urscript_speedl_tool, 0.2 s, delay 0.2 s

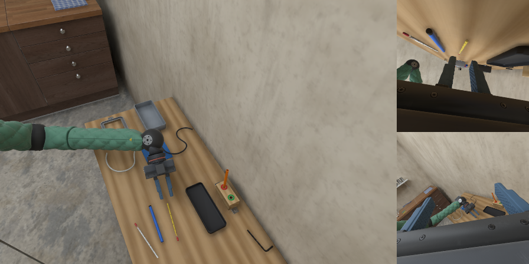R -45 403 62, 17 7 98, 94 28 -18, 110. L -88 905 510, 28 55 -78, 94 -1 34, 26. Camera 956, 3 74 67, 100 -3 0

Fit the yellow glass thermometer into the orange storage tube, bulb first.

speedl(in_tool([0.000, 0.000, -0.001, 0.00, 0.00, 0.00]), a=5) # right
rq_move(0) # right
speedl(in_tool([0.002, 0.000, 0.004, 0.00, 0.00, 0.00]), a=5) # left
rq_move(194) # left
